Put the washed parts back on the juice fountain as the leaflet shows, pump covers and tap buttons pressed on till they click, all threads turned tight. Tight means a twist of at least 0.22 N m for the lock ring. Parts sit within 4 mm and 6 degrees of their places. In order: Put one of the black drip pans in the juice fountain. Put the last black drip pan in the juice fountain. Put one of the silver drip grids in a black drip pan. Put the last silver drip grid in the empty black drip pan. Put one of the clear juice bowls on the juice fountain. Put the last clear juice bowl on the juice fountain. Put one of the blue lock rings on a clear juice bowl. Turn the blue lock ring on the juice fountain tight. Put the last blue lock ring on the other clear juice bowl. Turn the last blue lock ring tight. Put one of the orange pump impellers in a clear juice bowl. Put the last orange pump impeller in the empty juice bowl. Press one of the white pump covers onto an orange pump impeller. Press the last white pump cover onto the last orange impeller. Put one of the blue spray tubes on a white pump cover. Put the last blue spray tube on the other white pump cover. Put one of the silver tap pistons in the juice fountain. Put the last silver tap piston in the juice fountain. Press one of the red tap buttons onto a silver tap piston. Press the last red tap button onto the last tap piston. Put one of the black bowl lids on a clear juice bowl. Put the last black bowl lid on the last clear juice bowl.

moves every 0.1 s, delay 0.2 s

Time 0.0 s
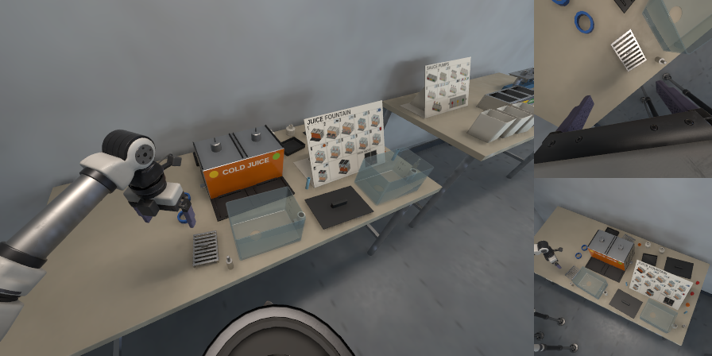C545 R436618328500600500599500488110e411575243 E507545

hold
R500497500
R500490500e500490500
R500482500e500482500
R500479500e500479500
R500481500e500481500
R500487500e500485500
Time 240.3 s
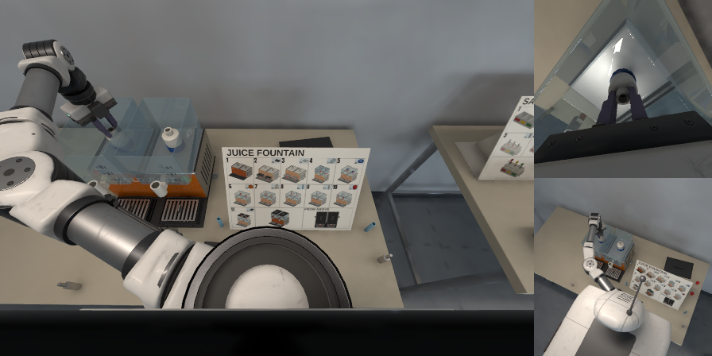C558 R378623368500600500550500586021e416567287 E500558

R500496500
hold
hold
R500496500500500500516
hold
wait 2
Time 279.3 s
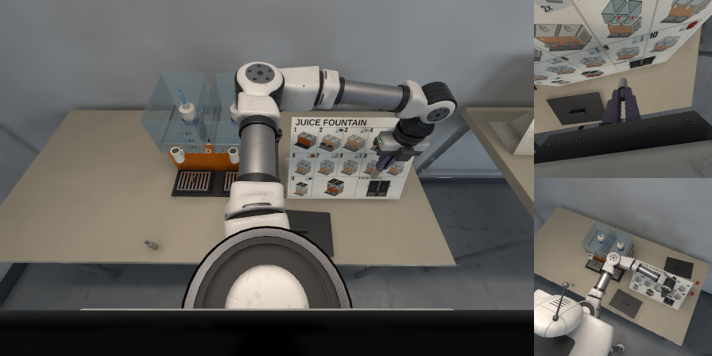C558 R585632343500600501600500500009e495566340 E500558

hold
B497504500
B493510500
B487516500
B483522500
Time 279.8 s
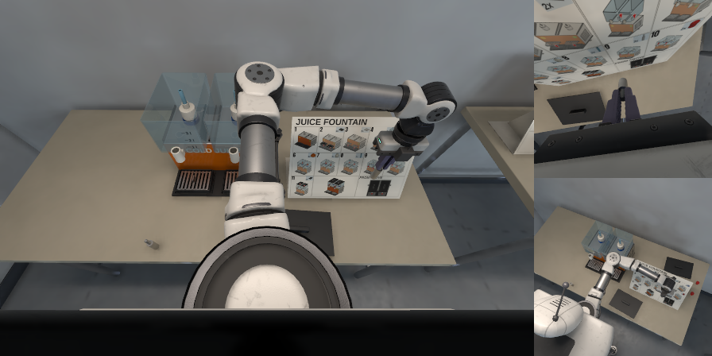C558 R585632342500600500600500500009e495565340 E500558

B478528500
B475533500
B472536501
B471538501
B470540500
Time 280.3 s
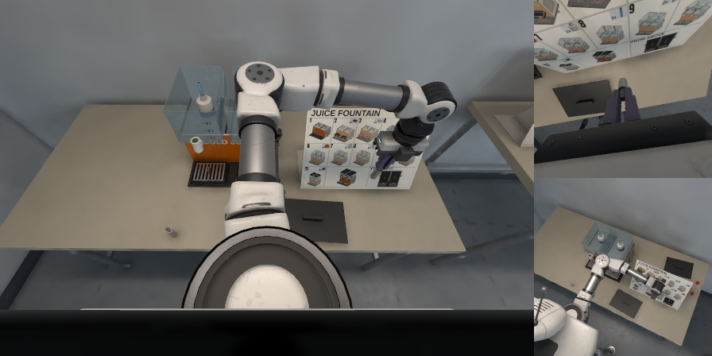C558 R585632342500600501600500500009e497566341 E500558

B469540500
B470539500
B472536500
B475533500
B478529501
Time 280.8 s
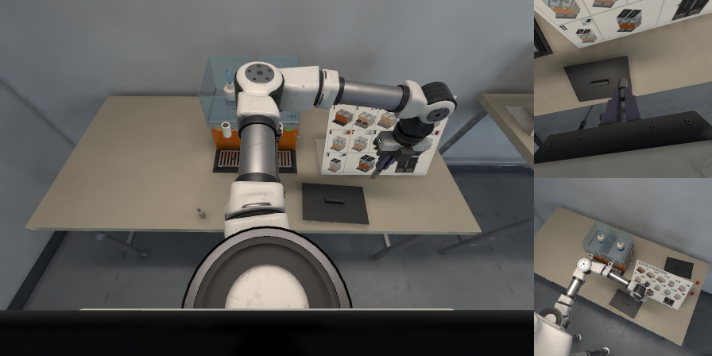C558 R585632343500600501600500500009e497566342 E500558

B482524501
B486517500
B491511500
hold
hold
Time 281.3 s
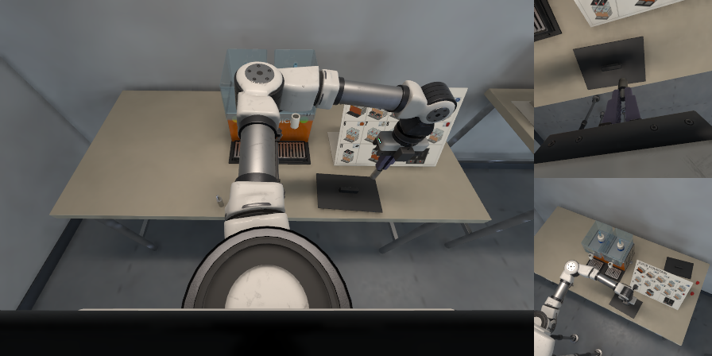C558 R585632343500600501600500500009e496566341 E500558

hold
hold
hold
hold
hold
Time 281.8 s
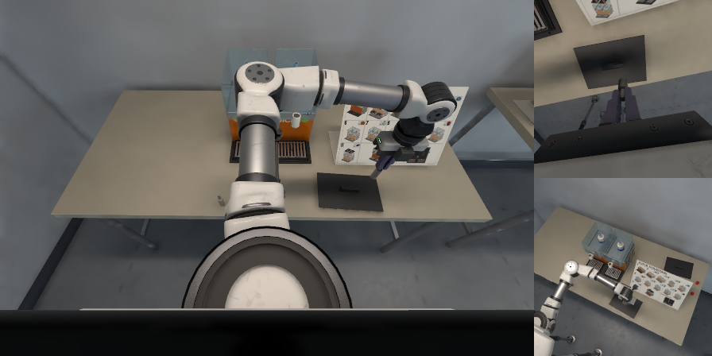C558 R585632342500600501600500500009e495566340 E500558

R489497505
R476493511
R465489517
R459488520
R456487522
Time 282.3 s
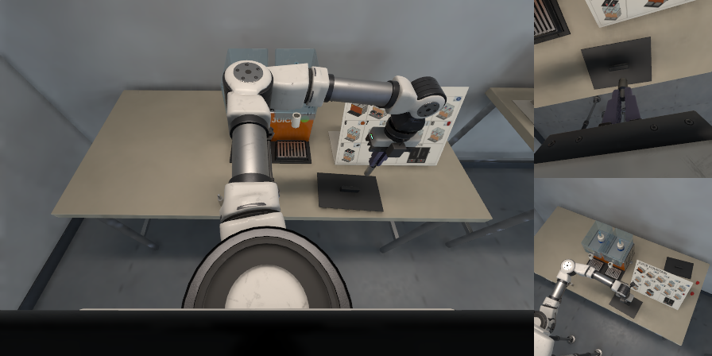C558 R578630346500600501600500500009e490565339 E500558

R455487522
R456487521
R456487521
R455487522
R455487522
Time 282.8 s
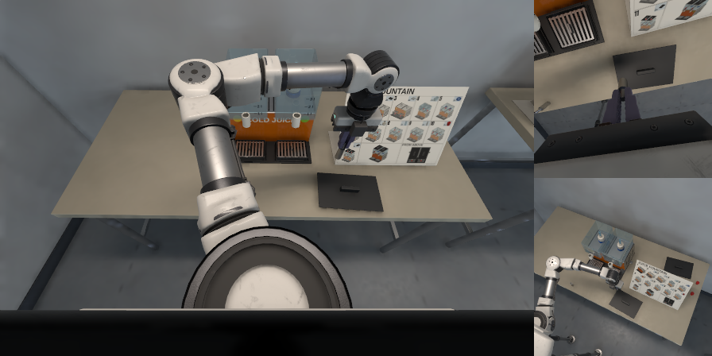C558 R554623357500600501600500500009e469561334 E500558

R456488521
R456488521
R456487522
R456487522
R456487522
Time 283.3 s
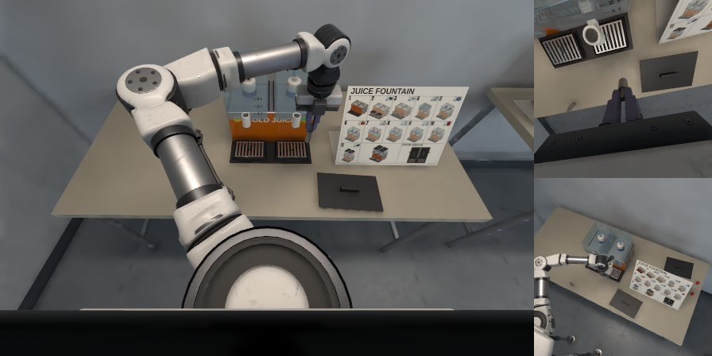C558 R529616369500600501600500500009e452559325 E500558

R455487522
R455487521
R456487521
R456487521
R456488522
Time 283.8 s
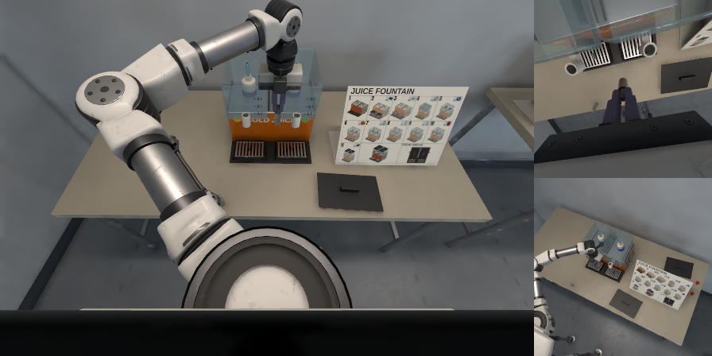C558 R504609381501600501600499500009e442557318 E500558

R458490521
R462494518
R474505512
R487514506
R496512503
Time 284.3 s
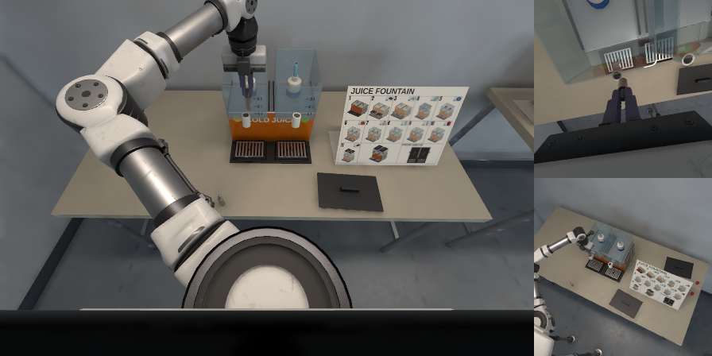C558 R482604391500600501600500500009e438556314 E500558

hold
hold
hold
R500506500
R499513500
R499512500
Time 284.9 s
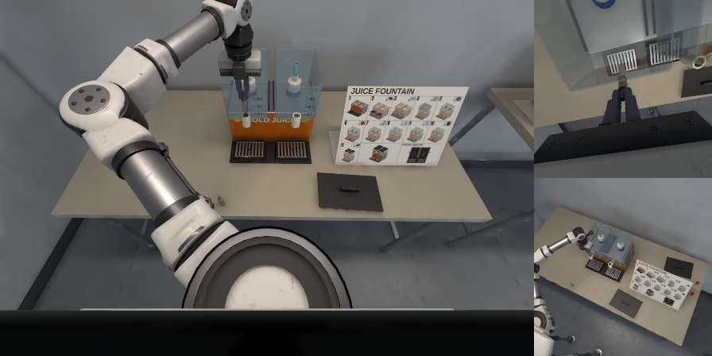C558 R480608392500600501600500500009e437558314 E500558

R500508500
R501508500
R500509500
R500506500
hold
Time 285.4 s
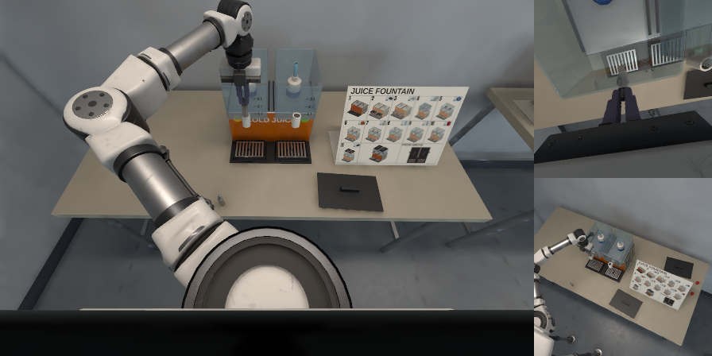C558 R480613393500600501600500500009e436561314 E500558

hold
R500508500
R500517500
R500520500
R500517500
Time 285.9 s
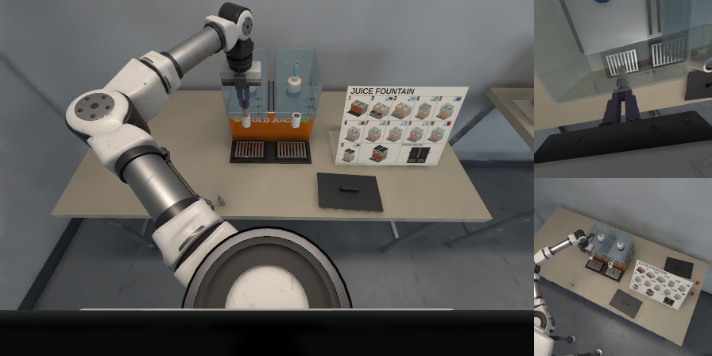C558 R480616393500600501600500500009e436562314 E500558

R500510500
hold
hold
R500501500
R500500500499500499515
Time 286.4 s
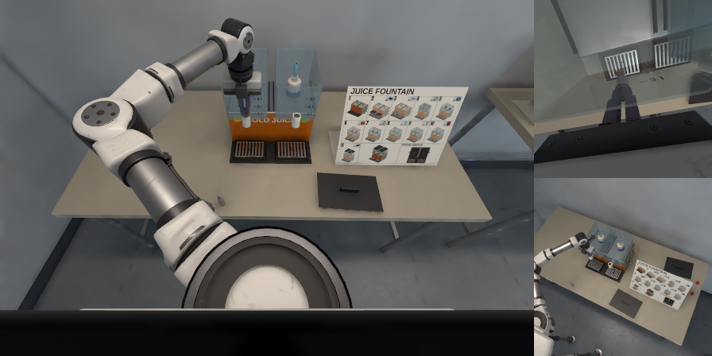C558 R480623393500600501600500500009e436565314 E500558

hold
hold
hold
hold
hold
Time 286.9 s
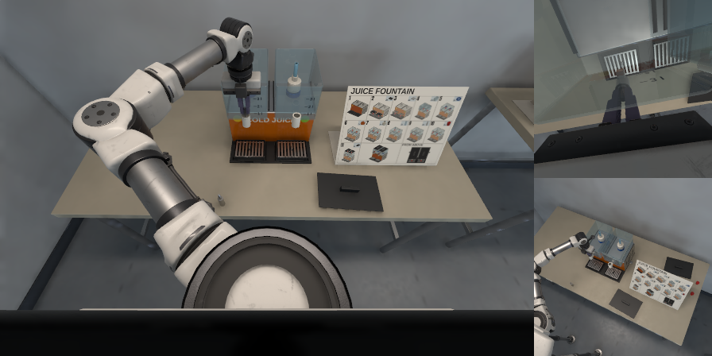C558 R480623393501600500600499500012e436566314 E500558

hold
hold
R500486500
R499474498500500500505
R495476488
R491487476
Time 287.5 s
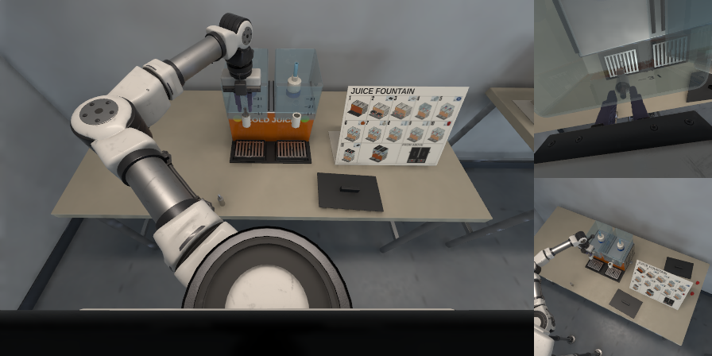C558 R480619392501600500600499500024e436564314 E500558

R487504467
R484519461
R483526458
R484527458
R484526459
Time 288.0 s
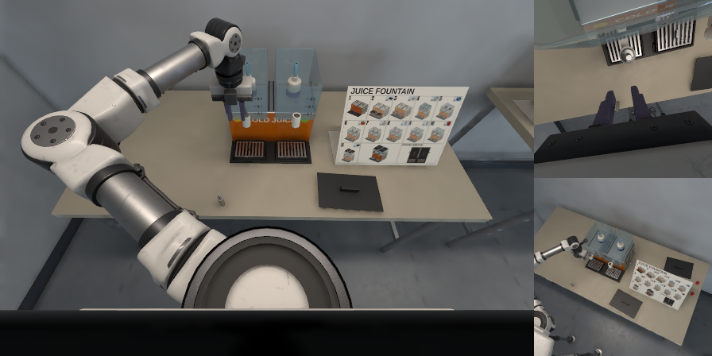C558 R474619377501600500600499500029e426563302 E500558

R484527459e480517462
R484527459
R483526458
R483526458500500501500
R484527460
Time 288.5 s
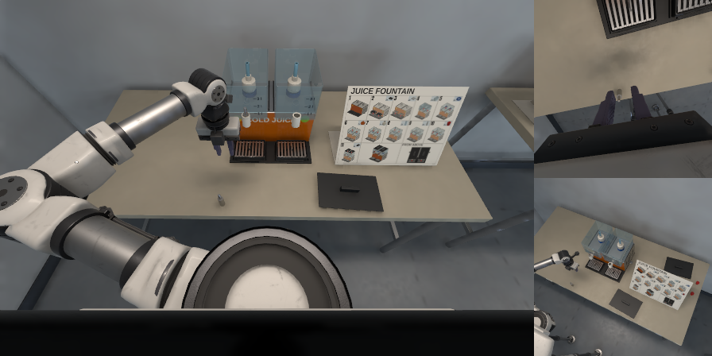C558 R465634354501600501600499500029e414570281 E500558

R486530465
R489532471
R493530482
R497525493
R499514498
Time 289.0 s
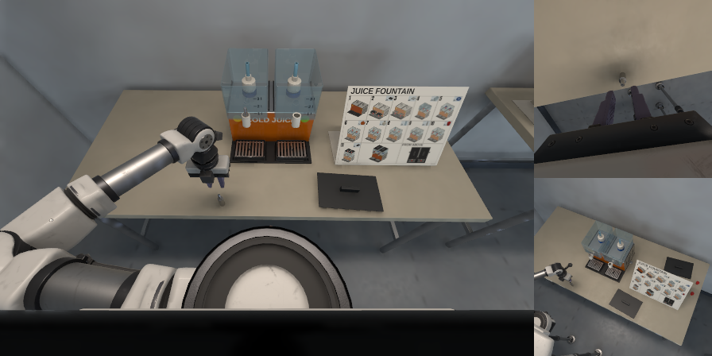C558 R458650335500600501600500500029e409577260 E500558

hold
R500500500
hold
R500500501
hold
hold
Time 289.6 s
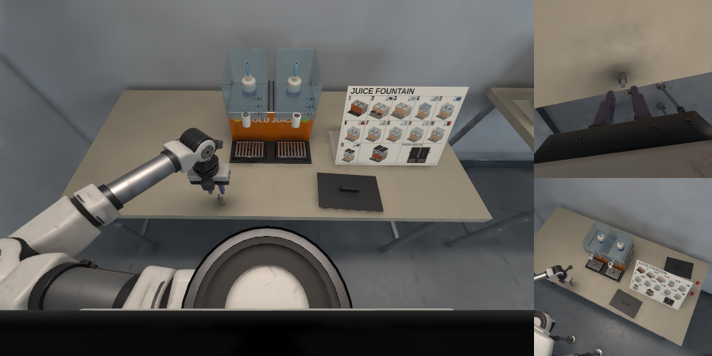C558 R457655334500600501600500500029e409580259 E500558

R499500501
hold
hold
hold
R501512500e501509501
R502524500e502516503
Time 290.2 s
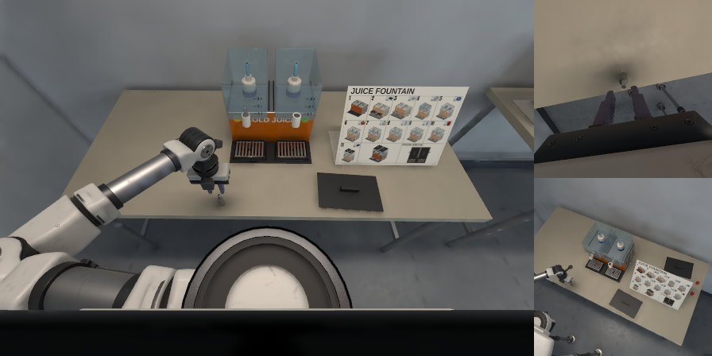C558 R457655334500600501600500500029e409580259 E500558

R502527500e502515503
R500522500e502512502
R500513500
hold
hold
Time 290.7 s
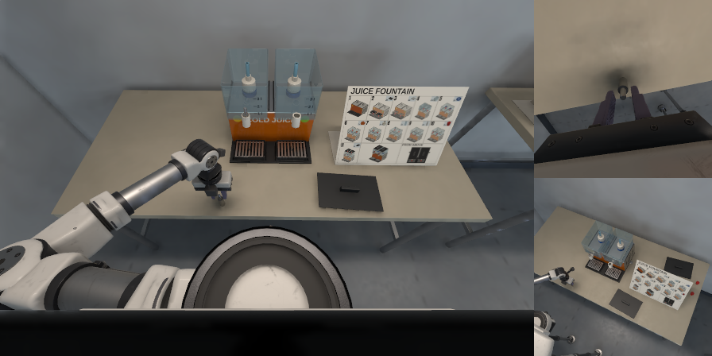C558 R457666334500600500600500500029e410586260 E500558

R500500500500501500471
hold
hold
hold
hold
hold
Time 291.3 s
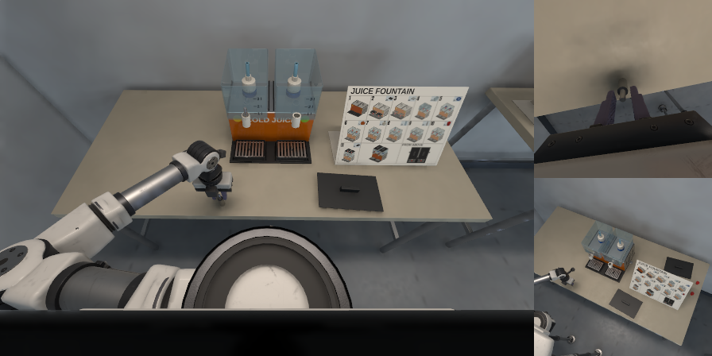C558 R457667334500600500600500499019e410586260 E500558

hold
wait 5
R500489499
R500478499
R500470500
R500467500e498484497
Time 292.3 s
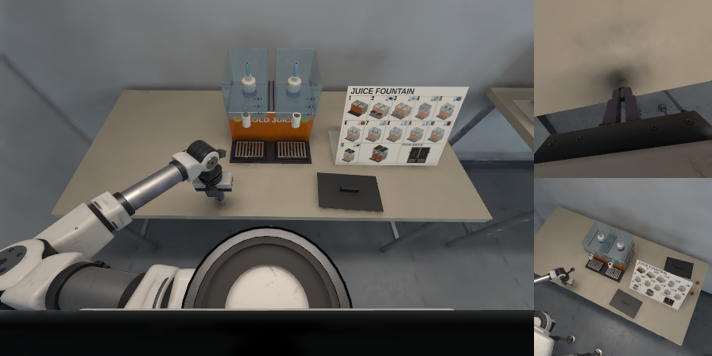C558 R458665334500600500600500499009e410585260 E500558

R500471500e499487498
R500479500e499490498
R500489500e500497499
R500497500
hold
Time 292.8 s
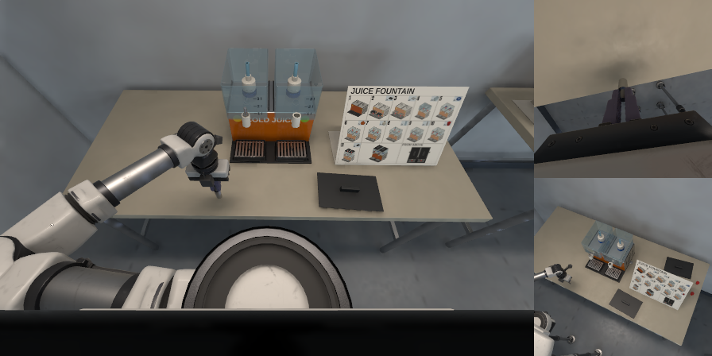C558 R458650334500600501600500499009e409578259 E500558

hold
R509494508
R519487516
R527481524
R532477528
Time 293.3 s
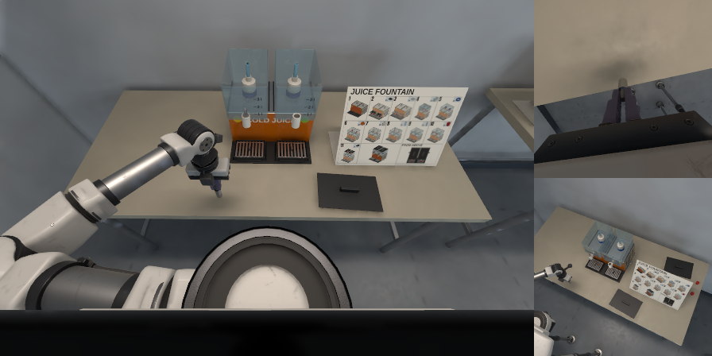C558 R459649335500600501600500499009e409578261 E500558

R534476530
R535476530
R535475530
R535475530
R535476530
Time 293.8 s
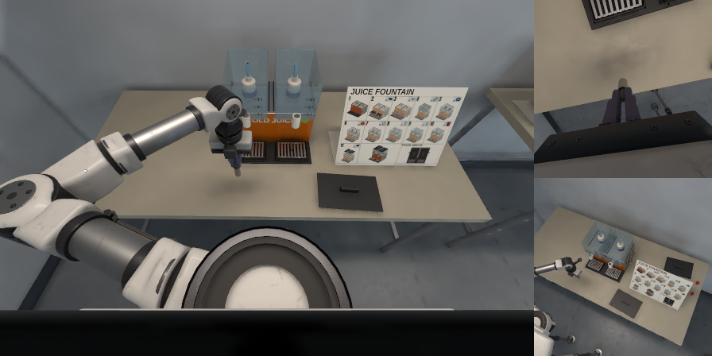C558 R476637350500600500600500499009e415573284 E500558

R535476530
R534475531
R534476530
R535475530
R535476530
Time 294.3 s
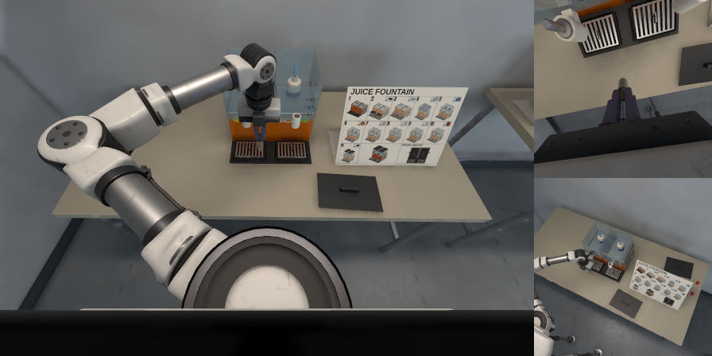C558 R495623367500600500600500499009e429566306 E500558

R535476531
R534476530
R533477529
R531481527
R522497519
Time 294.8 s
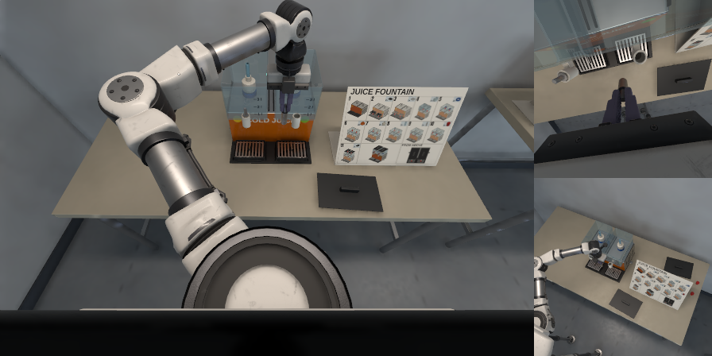C558 R514610384500600500600500499009e448559323 E500558

R512511510
R504511504
R500504501
hold
hold
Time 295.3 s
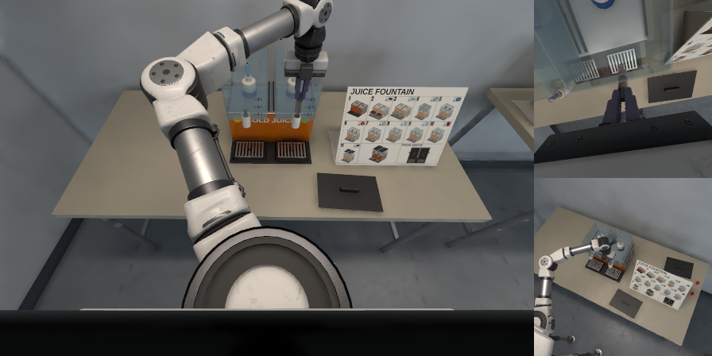C558 R524609392500600500600500499009e460558330 E500558

R500506499
R499512499
R499512500
R500508500
R500508500
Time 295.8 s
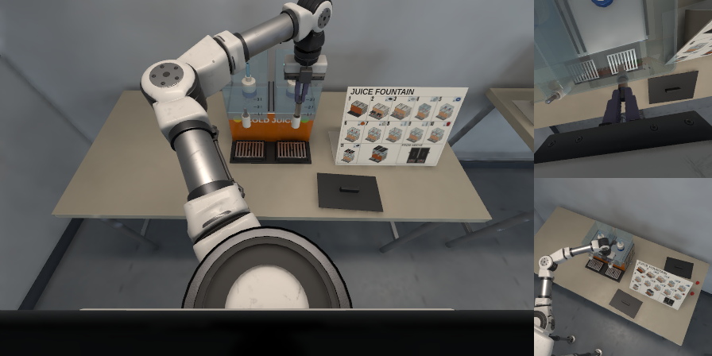C558 R524611392500600500600500499009e459560330 E500558

R500509500
hold
R500501500
hold
hold
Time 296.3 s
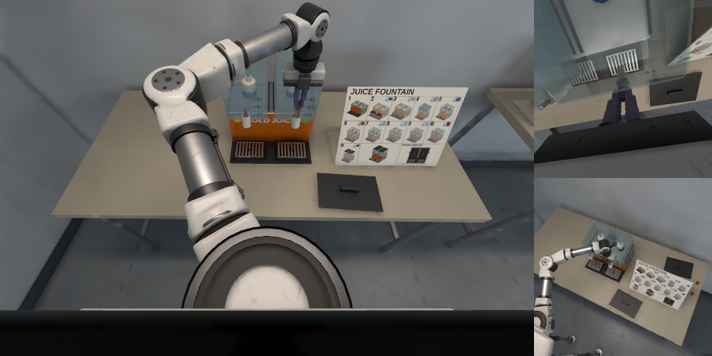C558 R524616392500600500600500499009e459562330 E500558

R500508500
R500517500
R500520500
R500517500
R500510500
hold
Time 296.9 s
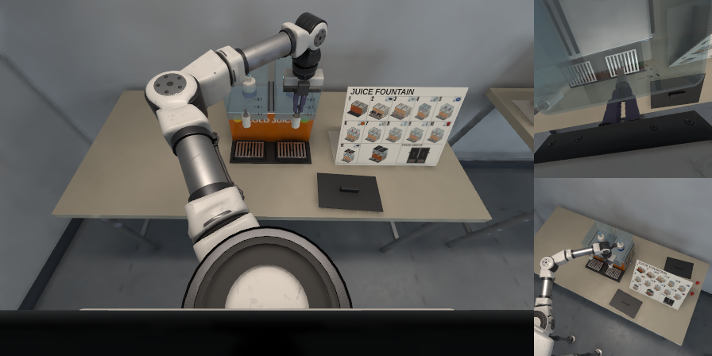C558 R524621392500600500600500499009e459565330 E500558

hold
R500501500
R500500500499499500515
hold
R500500500500500500500
